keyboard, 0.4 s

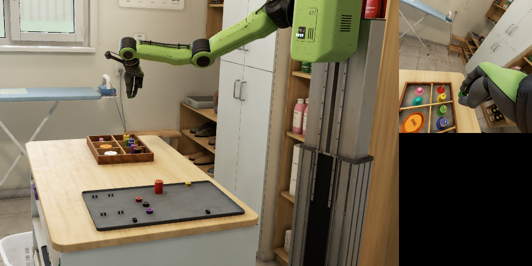R -265 334 1979, -5 100 2, 22 -1 97, 15, tips 16 29 125, 24 58 126, 7 59 125, -10 42 59. Base. Camera 574, 1 24 97, 100 -5 0

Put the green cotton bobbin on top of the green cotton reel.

> f34 x14
